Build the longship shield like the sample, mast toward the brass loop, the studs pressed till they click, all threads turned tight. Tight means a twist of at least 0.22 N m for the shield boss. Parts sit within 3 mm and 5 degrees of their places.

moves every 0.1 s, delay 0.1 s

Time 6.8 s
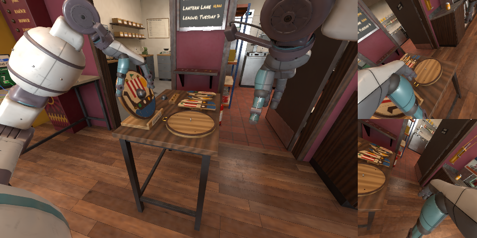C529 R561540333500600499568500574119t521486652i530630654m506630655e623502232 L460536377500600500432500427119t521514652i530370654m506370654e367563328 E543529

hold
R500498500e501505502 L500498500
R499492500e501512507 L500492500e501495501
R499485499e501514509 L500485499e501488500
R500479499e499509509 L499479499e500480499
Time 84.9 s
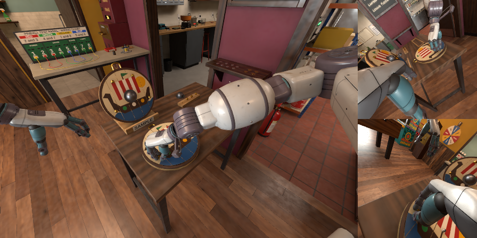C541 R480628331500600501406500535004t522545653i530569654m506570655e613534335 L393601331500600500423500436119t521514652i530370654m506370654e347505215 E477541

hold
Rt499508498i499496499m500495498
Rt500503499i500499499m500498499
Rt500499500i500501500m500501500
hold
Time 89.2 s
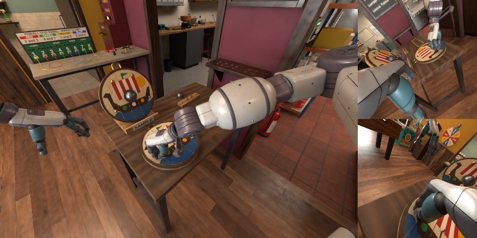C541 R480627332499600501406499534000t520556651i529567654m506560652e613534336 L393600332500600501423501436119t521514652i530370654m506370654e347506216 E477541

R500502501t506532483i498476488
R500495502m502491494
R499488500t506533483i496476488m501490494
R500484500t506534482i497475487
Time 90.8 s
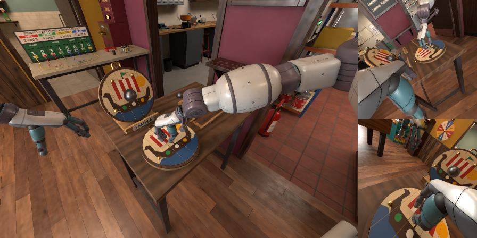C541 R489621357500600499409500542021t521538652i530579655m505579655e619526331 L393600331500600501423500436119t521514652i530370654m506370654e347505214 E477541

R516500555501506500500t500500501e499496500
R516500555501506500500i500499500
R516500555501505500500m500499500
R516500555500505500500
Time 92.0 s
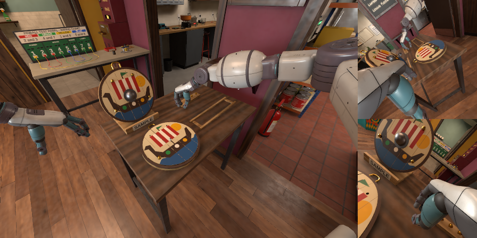C541 R508620426500600500421500562019t521538653i529578655m506578655e608531337 L393599331500600500423500436119t521514652i530370654m506370654e347505214 E477541

R516499555501505500500e476513511
R516500553501505500500e474515511
R514501549501505500500e471515512
R511504539501504499500
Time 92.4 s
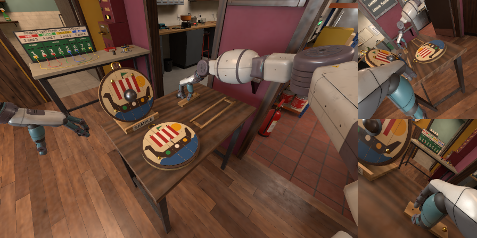C541 R514620448499600499425500567019t521538653i529578655m506578655e597537342 L393600331500600500423500436119t521514652i530370654m506370654e347505215 E477541

R507504526501503499500
R504503513
hold
R501501500
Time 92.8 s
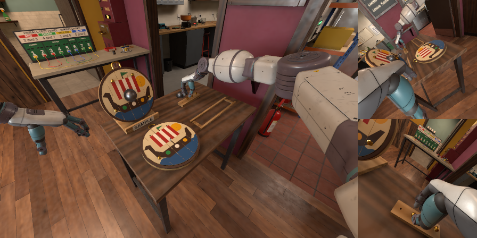C541 R516621455500600500427500568019t521538653i529578655m506578655e592540344 L393599331500600500423500436119t521514652i530370654m506370654e347505214 E477541

hold
R500502500
R499506500
R500511500500501500500
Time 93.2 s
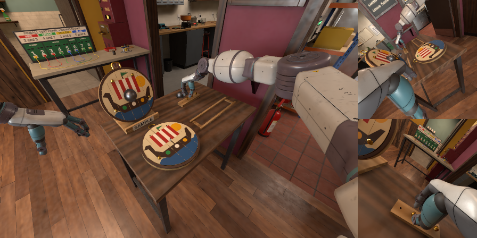C541 R516622455500600500427500569019t521538653i529578655m506578655e592540344 L393599331500600500423500436119t521514652i530370654m506370654e347505215 E477541

R500512500
R500510500
R499508500
R500508500
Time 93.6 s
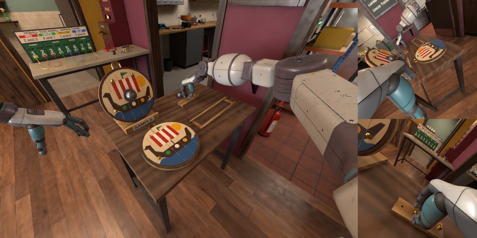C541 R516627455500600500428500569019t521538653i529578655m506578655e591543344 L393599331500600500423500436119t521514652i530370654m506370654e347505215 E477541

R500507500
R500505500
hold
R500501500
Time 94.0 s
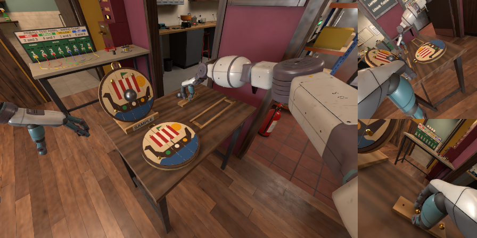C541 R516629455500600500428500569019t521538653i529578655m506578655e591544344 L393599331500600500423500436119t521514652i530370654m506370654e347505215 E477541

Ri501500499
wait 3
Rt500504500i500498501m500496500
Rt500505500i500497501m500495500
Rt500505500i499496500m500495500
Rt501500500i500494500m500495500
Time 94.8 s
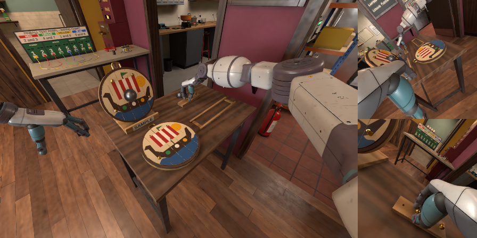C541 R516629455500600500428500569013t521541654i530575655m506574655e591544344 L393599331500600501423500436119t521514652i530370654m506370654e347505215 E477541

Ri500494500m500495500
Ri500495500m500494500
Ri500499500m500494500
Rt500504499i500497499m500499499
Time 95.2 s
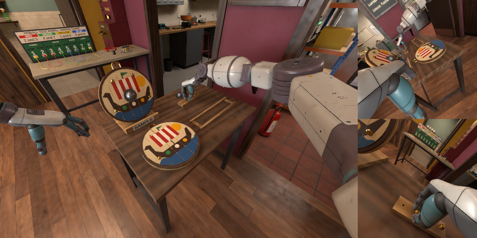C541 R516629455500600500428500569009t521540654i530570655m506568655e591544344 L393600331500600500423500436119t521514652i530370654m506370654e347505215 E477541

Rt501509498i500495498
Rt501513496i499492497m500499498
R500500500t501511497i499493498
R500498501t501506499i499496499
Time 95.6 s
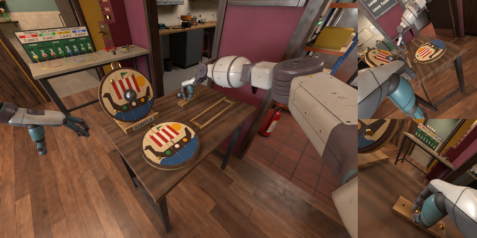C541 R516629455500600500428500569006t521543653i530569655m506569654e591544344 L393599331500600500423500436119t521514652i530370654m506370654e347505215 E477541

R500494501t501505499i500495499
R500489500t501507499i500494498m500497499e502490499
R499483498t501507498
R497476496
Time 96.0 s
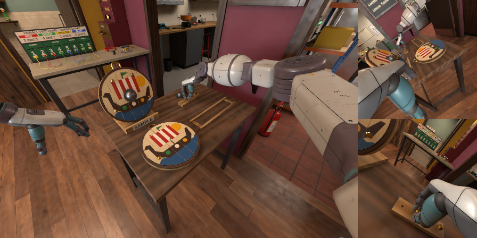C541 R516626455500600500428500569006t521543653i530569655m506569654e591543344 L393600331500600500423500436119t521514652i530370654m506370654e347505214 E477541

R491478485500498500500
R483486470500496500500
R476496458500494500500e519483493
R473499454500494500500t501509498i499494498e516484494
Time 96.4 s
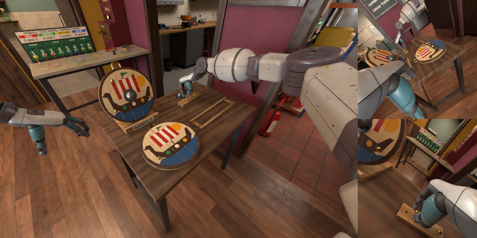C541 R510619444500600501424499566006t521543653i530569655m506569654e598535342 L393600331500600500423500436119t521514652i530370654m506370654e347505215 E477541

R472499453499494500500t501510497i499493497m500497498e513485494
R472500452499493500500t501511497i500492497e512489494
R472499453499493501500i500492497e507490497
R472501453499494501500e506492497
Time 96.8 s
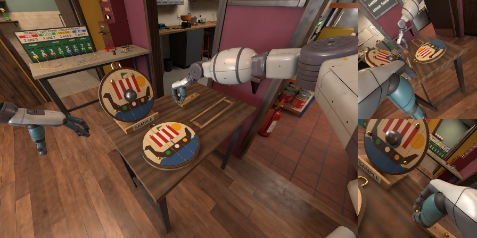C541 R499619425500600501419499558005t521544653i530569655m505569654e603529340 L393600331500600500423500436119t521514652i530370654m506370654e347505215 E477541

R472501453499494500500e503492498
R472500453499494500500e500489499
R472500453499494500500e498492500
R472500453499493500500e498493500
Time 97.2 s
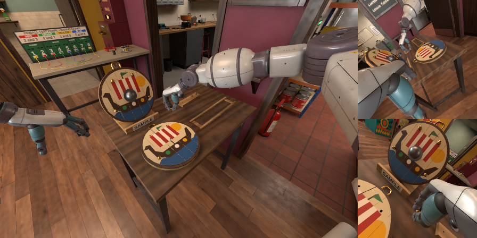C541 R489618407500600501415499552005t521544653i530569655m505569654e603525339 L393599331500600500423500436119t521514652i530370654m506370654e347505215 E477541

R472499454499493500500e495492501
R473501453499494500500e493493502
R472499454499494500500t501508498e491495503
R472501453499494500500t501509497m501496498e489495504
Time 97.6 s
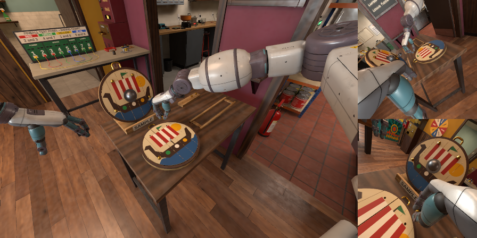C541 R476619386500600500410500544005t521544653i530569655m505569654e600522340 L393600331500600500423500436119t521514652i530370654m506370654e347505215 E477541

R473501454499494500500e487495505
R474502455499494500500e486497505
R479505464499495501500e488500505
R487511477500497501500t500508498i499493498m500497499e491505504 Le500501501
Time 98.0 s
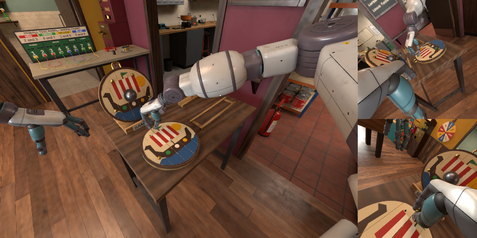C541 R466619368500600500407500536005t521544653i530568654m506569654e595521342 L393599331500600500423500436119t521514652i530370654m506370654e347505215 E477541

R494511490500498500500t500507498i499494498e493507503
R498507497t500506498i499495498e496504502
Le500499499
hold
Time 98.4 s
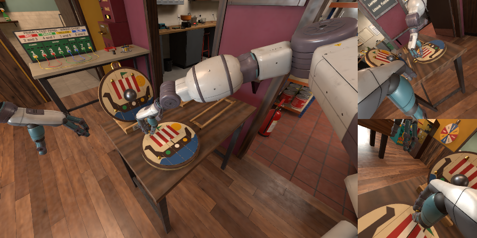C541 R464622365500600500406500535005t521543653i530568654m505569654e593521342 L393599331500600500423500436119t521514652i530370654m506370654e347504214 E477541

hold
R499503499
R497503500
R497504500
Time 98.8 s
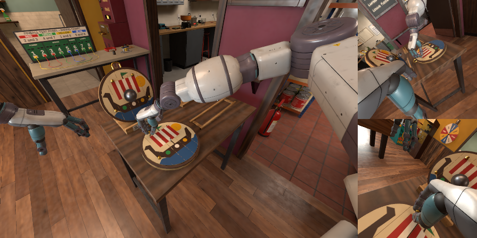C541 R464623365500600500406500535005t521543653i530568654m505568654e592522343 L393600331500600500423500436119t521514652i530370654m506370654e347505215 E477541

R499506500
R500506500
R501506500
R501505500
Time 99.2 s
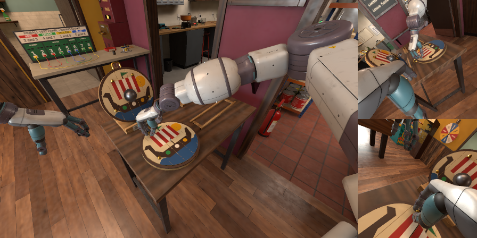C541 R464625365500600500406500535005t521543653i530568654m505568654e592523343 L393599331500600500423500436119t521514652i530370654m506370654e347505215 E477541

R501505500
R500503500
hold
hold
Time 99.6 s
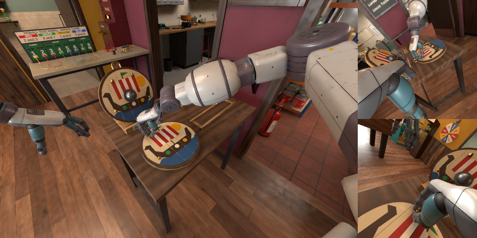C541 R464627365500600500406500535005t521543653i530568654m505568654e592524343 L393599331500600500423500436119t521514652i530370654m506370654e347505215 E477541

hold
Rt500503499i500498499m500499499
Rt500501500i500499500m500499500
Rt500499500i500501500m500501500
Rm500501500
Rt500499500i500501500m500502500
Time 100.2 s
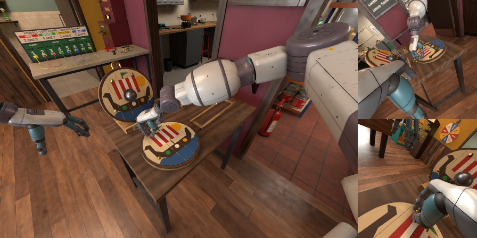C541 R464627365500600500406500535008t521541653i530570655m505570654e592524343 L393600331500600500423500436119t521514652i530370654m506370654e347505215 E477541

Rt500499500i500501500
Rt500497500i500503500m500503500
hold
Ri500503500m500502500
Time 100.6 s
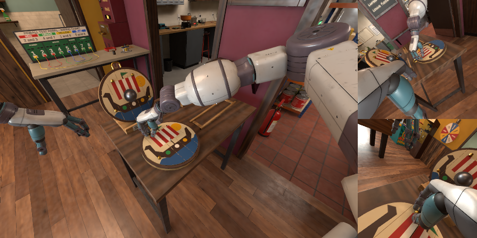C541 R464627365500600500406500535013t521539653i530572655m505572654e592524343 L393600331500600500423500436119t521514652i530370654m506370654e347505215 E477541

Rt501500500i500503500m500503500
R500499500t501501500
R500498500t501502500i500502500m501502500
R500495500
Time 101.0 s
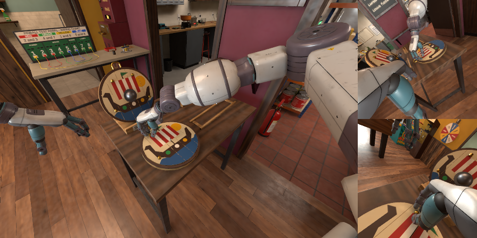C541 R464626365500600500406500535016t521539653i530575654m505575654e592524343 L393600331500600500423500436119t521514652i530370654m506370654e347505215 E477541

R500493500
R500490500
R500487500
R500488500
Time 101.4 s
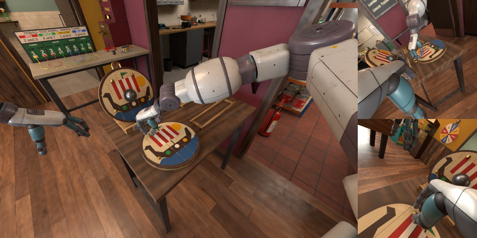C541 R464623365500600500406500535015t521540653i530576655m506575654e592523343 L393600331500600500423500436119t521514652i530370654m506370654e347505215 E477541

hold
R501499500
hold
hold
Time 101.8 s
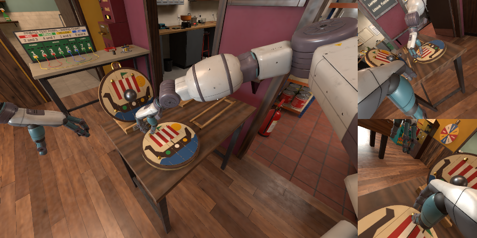C541 R464621365500600500406500535015t521540653i530576655m506575654e593522342 L393600331500600500423500436119t521514652i530370654m506370654e347505215 E477541

Rt500502500i500497500m500497500
Rt500504500i500495500m500495500
hold
Rt500503500i500495500m500495500
Rt500503500i500495500m500495500
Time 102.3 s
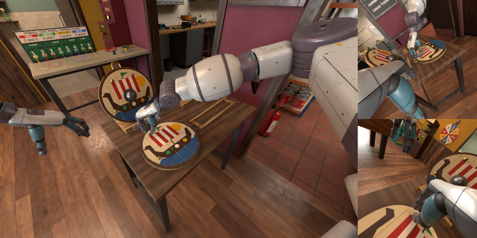C541 R464621365500600500406500535007t522544653i530571655m506571654e593522342 L393599331500600500423500436119t521514652i530370654m506370654e347505215 E477541

Rt500503500i500495500m500495500
Rt500503501i500495500m500496500
Rt500503501
R500504500t500504500
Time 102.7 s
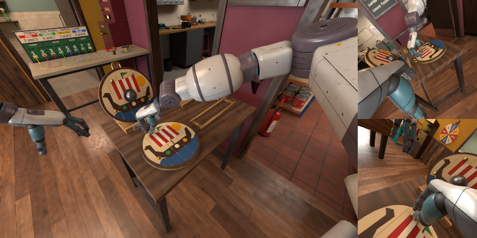C541 R464621365500600500406500535000t522547653i530566655m506565655e593522342 L393599331500600500423500436119t521514652i530370654m506370654e347505215 E477541

R501510501500501500500t500506498i500496498m500498499
R502514501t502522492i499486494m500493497
R502512500t503529487i499481491m501490495
R502511500t502520492i499486494m500494497
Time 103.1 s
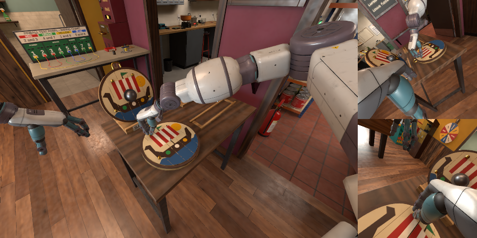C541 R464625365500600500407500535000t521552653i530564654m506562653e593524343 L393600331500600500423500436119t521514652i530370654m506370654e347505215 E477541

R502511499t502512495i499488496m500497499e497502501
R502512499t502512495i497490496m500498499e498504501
R501516500i498487496m500497499e499506501
R501519501t502509497i499491496m500499499
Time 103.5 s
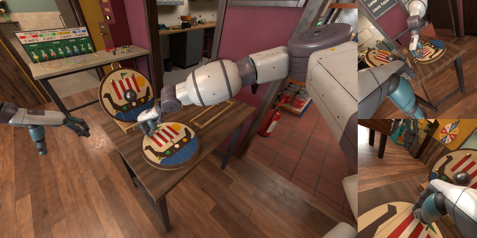C541 R464626366499600500406499535000t521552652i531564655m506561653e593525343 L393599331500600501423501436119t521514652i530370654m506370654e347505215 E477541

R501521501t501505499i499494498m500501501
R502519501t501504499i499496498
R502512501
R502505501
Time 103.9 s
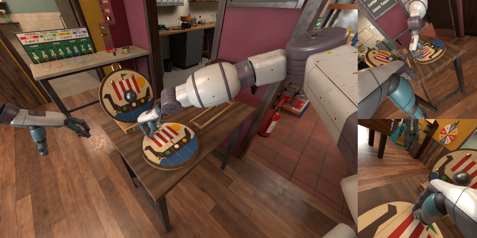C541 R464628366499600501406498535000t521550653i530563655m506560652e592527344 L393600332500600501423500436119t521514652i530370654m506370654e347506216 E477541

R502498501
R501491501t501506499i499494498
R501485501t501507498i499492497
R500483500t501507498m501499499e501488498 Le501499500
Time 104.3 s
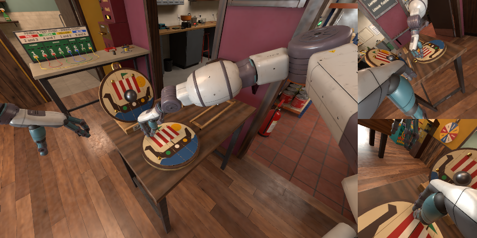C541 R465627365500600500406500535000t521551652i530565655m506561654e594525343 L393601331500600500423500436119t521514652i530370654m506370654e347505215 E477541

R500491499i500494497m500500499
Rt502509497i500493497m500499499
Rt502510497i500492497
Rt502511496i499491497
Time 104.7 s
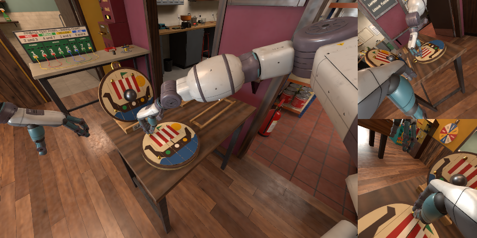C541 R465621365500600500406500535000t521551652i530564654m506562653e594521342 L393599331500600501423500436119t521514652i530370654m506370654e348504215 E477541

Rt502511496m500498499
R502500502t502511496i499491496
R507500511500501500500t502505498i500496498m500502500
R515500524500503500500t501493500i500507500m500510501
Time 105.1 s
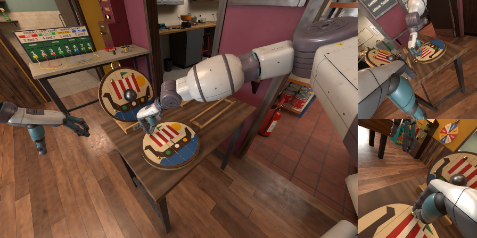C541 R465621366500600500407500535000t520552652i530564655m506562653e595521342 L393599331500600501423500436119t521514652i530370654m506370654e348504215 E477541

R522500536500504500500t500485501i500515501m500515501
R527500544500505500500t500485501i500513500m500513501e514500495
R530499548500506500500t500490501e514502495
R530499549500506500500e511502496
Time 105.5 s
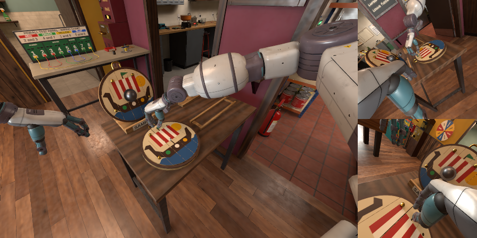C541 R475622381500600500409500541017t521539653i530577655m506576654e600523340 L393600331500600501423500436119t521514652i530370654m506370654e348504215 E477541

R530501548500506500500
R529499549501506500500
R530500548501506500500t500501500i499499500
R530500548501505500500e504507499
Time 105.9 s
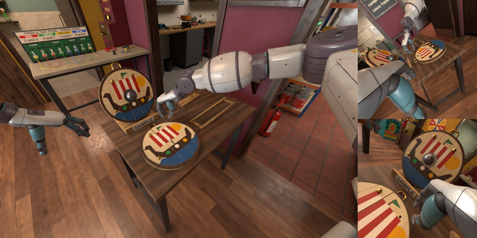C541 R487622401500600500413500549020t521537653i530579655m506577654e604527339 L393600331500600501423500436119t521514652i530370654m506370654e348504215 E477541

R530499548501506500500
R530499548501506499500
R530500548500506499500
R529500548500506500500e494511503
